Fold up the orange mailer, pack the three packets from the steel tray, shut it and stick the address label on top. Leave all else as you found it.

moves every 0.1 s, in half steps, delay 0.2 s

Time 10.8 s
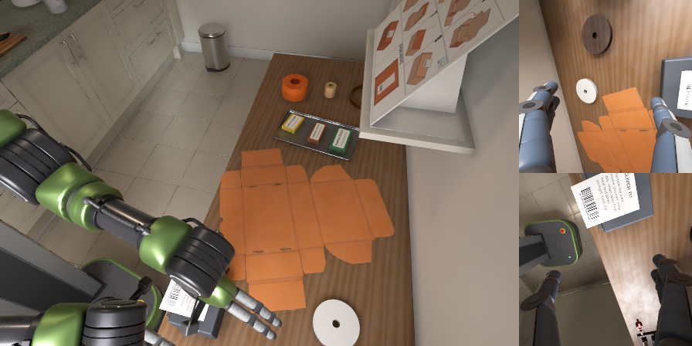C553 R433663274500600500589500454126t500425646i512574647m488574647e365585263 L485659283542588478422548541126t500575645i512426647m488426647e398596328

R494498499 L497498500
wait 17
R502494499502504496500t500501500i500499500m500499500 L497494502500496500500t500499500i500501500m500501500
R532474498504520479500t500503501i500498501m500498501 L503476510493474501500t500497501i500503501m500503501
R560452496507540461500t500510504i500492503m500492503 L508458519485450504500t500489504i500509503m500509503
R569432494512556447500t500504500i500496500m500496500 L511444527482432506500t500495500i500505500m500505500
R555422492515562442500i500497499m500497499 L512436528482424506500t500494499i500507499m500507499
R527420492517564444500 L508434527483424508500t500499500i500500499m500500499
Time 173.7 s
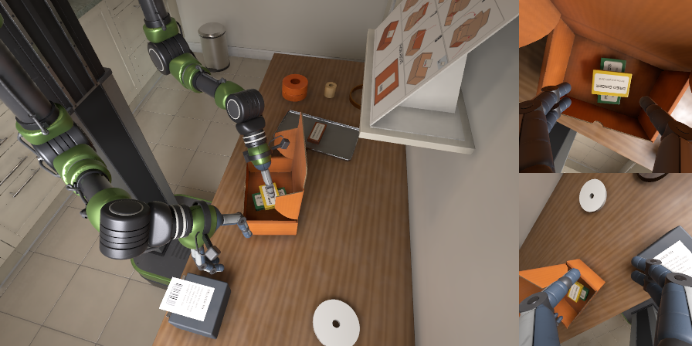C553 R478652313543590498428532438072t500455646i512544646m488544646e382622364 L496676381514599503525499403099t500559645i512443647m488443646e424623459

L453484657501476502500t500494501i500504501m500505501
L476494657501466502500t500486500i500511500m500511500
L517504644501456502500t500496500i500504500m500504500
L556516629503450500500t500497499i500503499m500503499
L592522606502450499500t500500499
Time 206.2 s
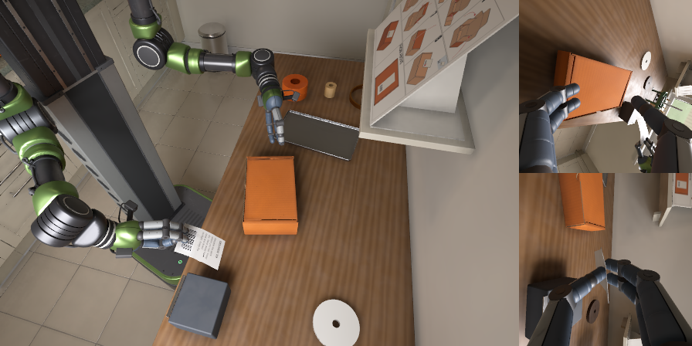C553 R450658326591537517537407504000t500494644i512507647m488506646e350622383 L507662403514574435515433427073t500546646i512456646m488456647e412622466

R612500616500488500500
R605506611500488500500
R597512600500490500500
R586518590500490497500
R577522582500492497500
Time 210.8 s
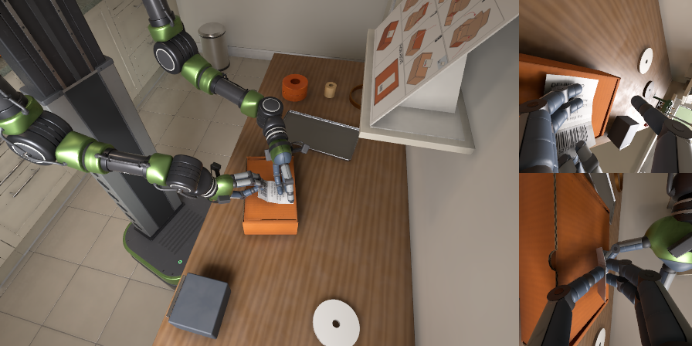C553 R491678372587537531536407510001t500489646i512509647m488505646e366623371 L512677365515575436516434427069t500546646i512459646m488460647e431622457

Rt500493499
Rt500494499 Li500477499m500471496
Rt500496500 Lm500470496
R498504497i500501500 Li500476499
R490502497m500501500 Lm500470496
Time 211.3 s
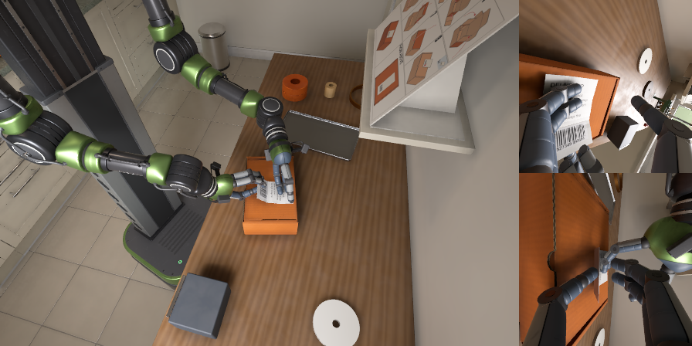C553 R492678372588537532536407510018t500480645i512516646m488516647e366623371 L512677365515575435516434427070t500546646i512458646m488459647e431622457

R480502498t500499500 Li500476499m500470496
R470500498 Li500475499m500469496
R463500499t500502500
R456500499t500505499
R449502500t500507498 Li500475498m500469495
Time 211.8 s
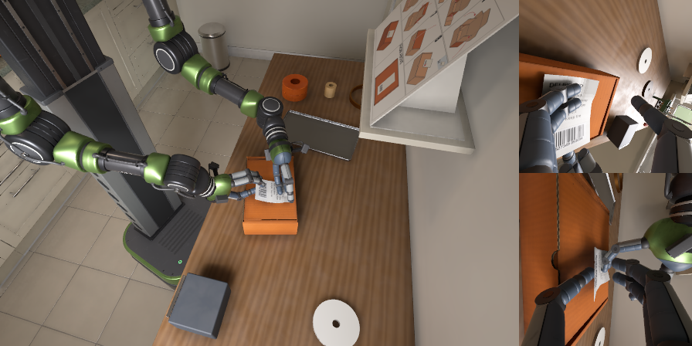C553 R490677372588537531535407510024t500476646i512517646m488517647e365623371 L512677364515575435516434427071t500546646i512457646m488458647e431622457

R444502501t500509497 Li500474498
R440500499t500507497i500502500m500502500
R448494493t500502499 Lm500471496
R457494491t500496500i500504500m500504500
R457494488 Li500475498
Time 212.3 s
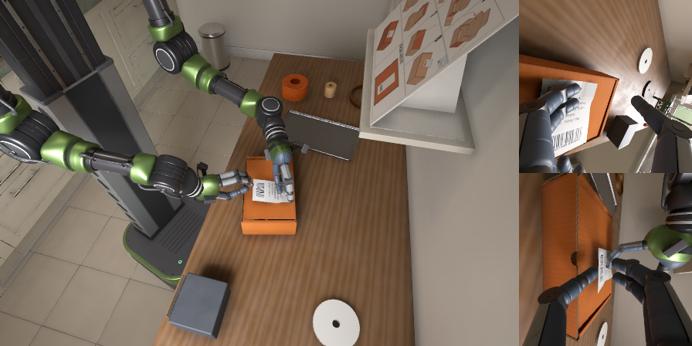C553 R481677372588537531535407510019t500482645i512517646m488518647e356623373 L511676364515575436516434427073t500546646i512456647m488454646e431622457

R460494488m500502500 Lm500472497
R472496494
R488498497 Lm500473497
hold
hold
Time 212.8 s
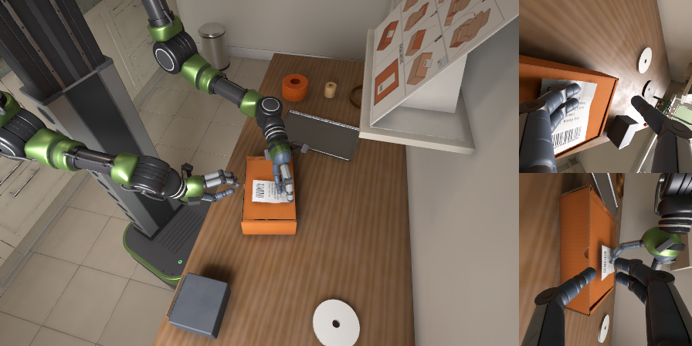C553 R471676370587537532536407510026t500478645i512521647m488521647e348622375 L511676364515575435516434427074t500546646i512456647m488454646e431622457

R504502499
Lm500474498
R504502499
R507504499
R510504500 Lm500474498
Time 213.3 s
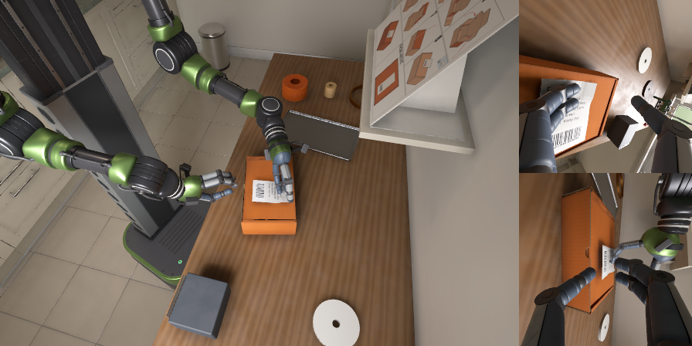C553 R471676370588537532536407510026t500478645i512521647m488521647e347622375 L511676364515575435516434427074t500546646i512456647m488454646e431622457

Li500474497m500475498
hold
hold
R474480493 L494522502498502501500
R443458486 L487514503m500475498
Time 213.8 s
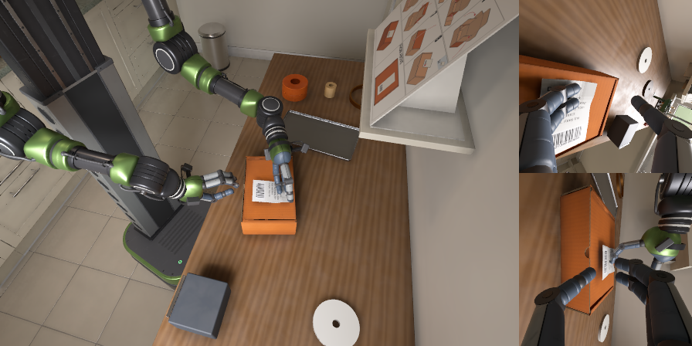C553 R472676370588537532536407510026t500478645i512521647m488521647e348622375 L511676364515575435516434427074t500546646i512456647m488455646e431622457

R418442483 L468512502m500476498
R414438484500502500500 L447516504497502500500
R436454490 L428518506m500479498
R463474496 L420522505i500481497m500481498
L417524505i500483497m500482498
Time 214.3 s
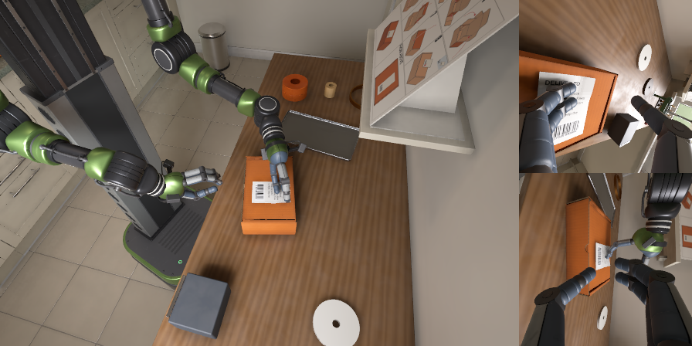C553 R459667367587537531536407509026t500478645i512521647m488521647e337620379 L508675364515575435514434426078t500546646i512450647m488451647e429622459

L422524498i500486498m500483498
L443522473i500487498m500485498
L464522455i500488498m500486497
L479522481i500490499m500488498
L487522523i500493500m500490499
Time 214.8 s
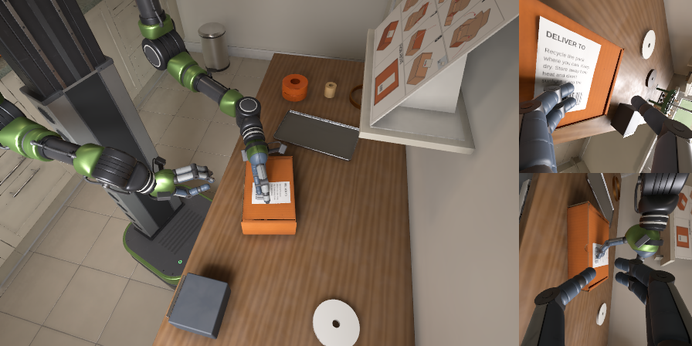C553 R456665367588537531536407509026t500478645i512521647m488521647e334619382 L495676363515575436513434426081t500546646i512448646m488449647e420623464

L490522559i500495500m500492499
L494518576i500493500m500491499
L512514564i500490500m500489499
L531510542i500489500
L547510521
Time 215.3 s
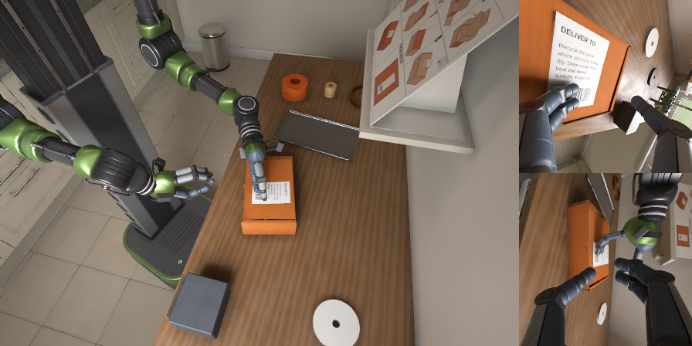C553 R456665366588537531536407509026t500478645i512521647m488521647e334619382 L494677368514575435514433427074t500546646i512455646m488455646e417623466

L552510505
L543510477
L526510446m500489500
L512512424m500490500
L505514417i500492501m500493501
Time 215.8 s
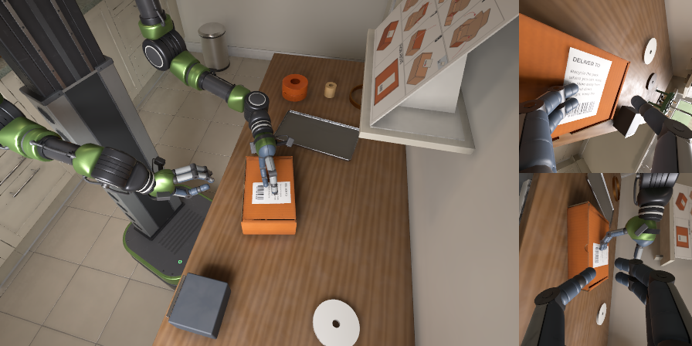C553 R456665367588537531536407509026t500478645i512521647m488521647e334619382 L502676370514575435515433427076t500546646i512454646m488452646e421623464

L516514436i500493501m500494501
L531514462i500494501m500495501
L548514483i500494501m500496501
R502500499 L553512496i500494501
L541512526m500495501
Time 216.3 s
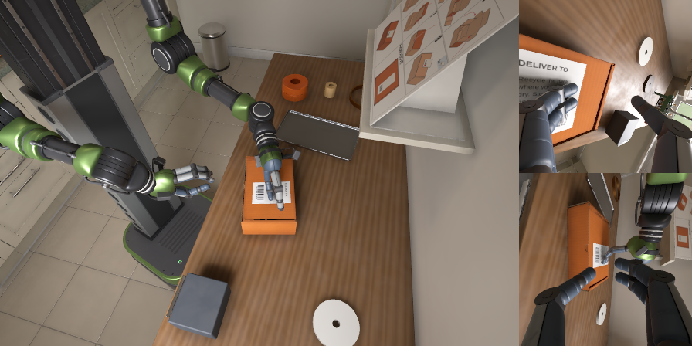C553 R456665367588537531536407509026t500478645i512521647m488521647e334619382 L506676358514575436515434426076t500546646i512454646m488452646e429622457

L525512557i500493501m500495501
L510510581
L501508586m500492500
L496508567i500488500m500490500
Li500487499
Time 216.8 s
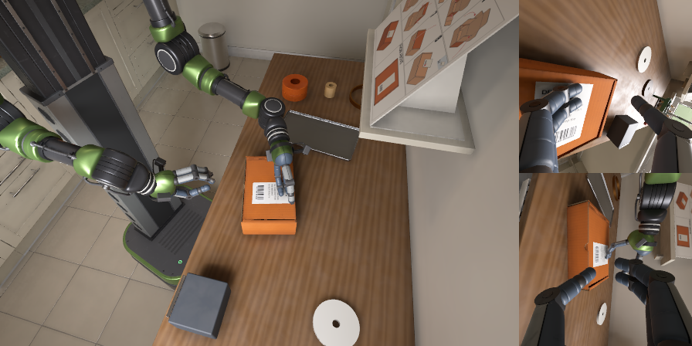C553 R456665366588537531536407509026t500478645i512521647m488521647e334619382 L512677365514574435515433427070t500546646i512459647m488458647e432622457

Lm500489499
Li500486499
Lm500489499
Li500486499m500489499
Li500486499m500489499
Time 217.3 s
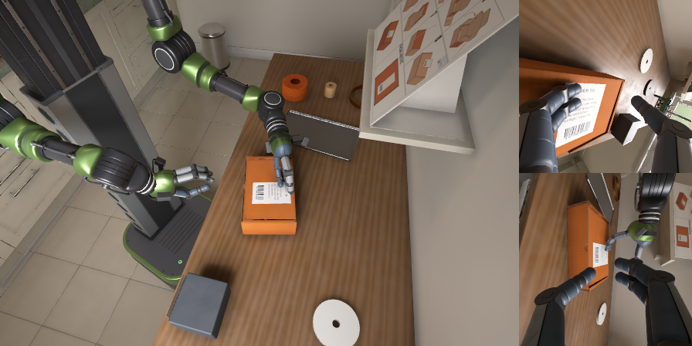C553 R456665366588537531536407509026t500478645i512521647m488521647e334619382 L512677371514574434514433427071t500546646i512458647m488457647e429622459

Lm500489499
Li500485499m500489499
hold
R497498502 Li500485499m500489500
R495498504
Li500484499m500489500
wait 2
L498506507
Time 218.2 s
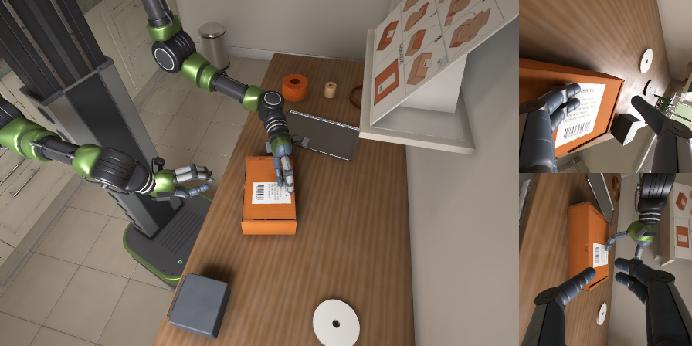C553 R456665367588537531536407509026t500478645i512521647m488521647e333619382 L512676371514574434514433427073t500546646i512457647m488456646e429622460

L498488507i500484499
L496466511
L489440531m500492500
L480422559i500497499m500503500
L465418594i500510501m500508501
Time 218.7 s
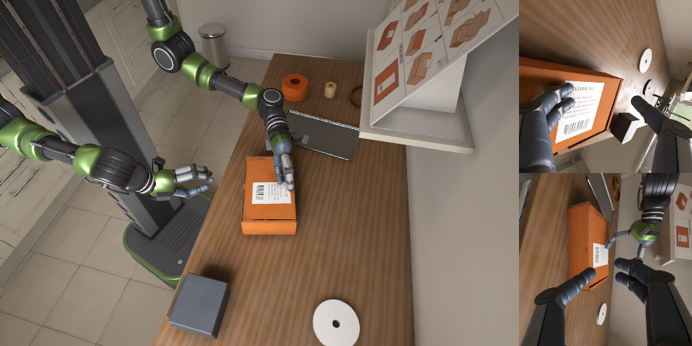C553 R456665367588537531536407509026t500478645i512521647m488521647e333619382 L512674372514574435515433427083t500546646i512444646m488447646e428622460

L452424620i500513501m500509500
L445430633
L445436630
L459454593
hold
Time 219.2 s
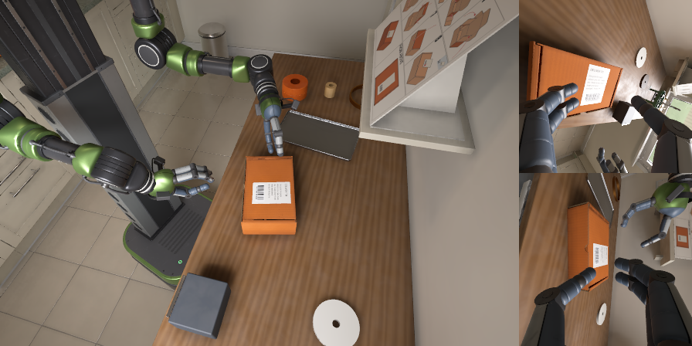C553 R456665367588537531536407509026t500478645i512521647m488521647e333618382 L504658393514574434515433427075t500546646i512454647m488455646e413623467

Li500501500
L498498504
hold
hold
hold
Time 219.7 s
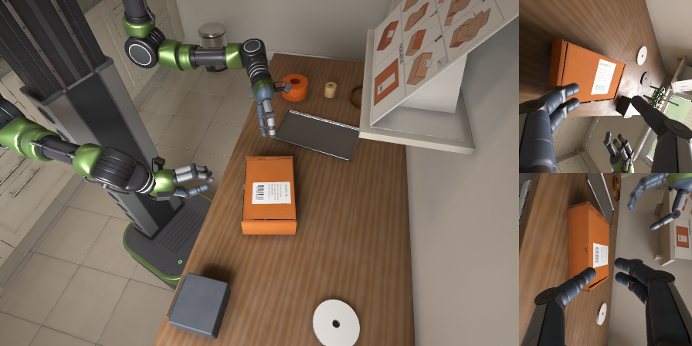C553 R456665367588537531536407509026t500478645i512521647m488521647e333618382 L500653402514574434515433427074t500546646i512455647m488455646e405622467

hold
hold
L498500501
hold
hold
hold
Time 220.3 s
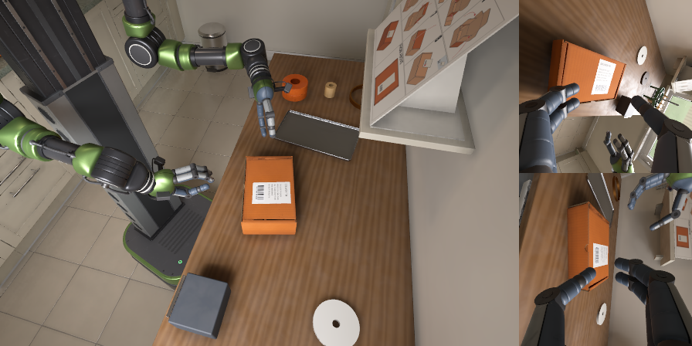C553 R456665367588537531536407509026t500478645i512521647m488521647e333618382 L500653402514574434515433427074t500546646i512455647m488455646e405622467

hold
hold
hold
hold
hold
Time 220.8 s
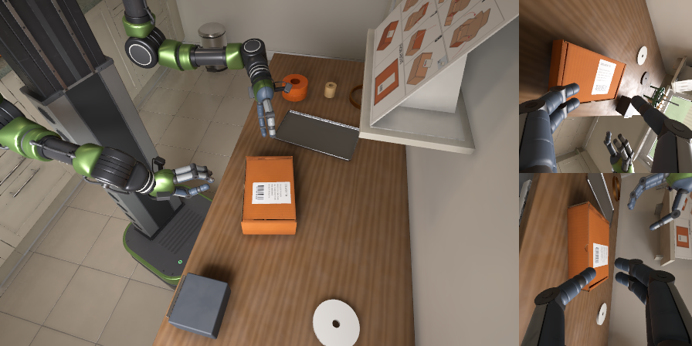C553 R456665367588537531536407509026t500478645i512521647m488521647e333618382 L501654402514574434515433427074t500546646i512455647m488455646e405622467

done
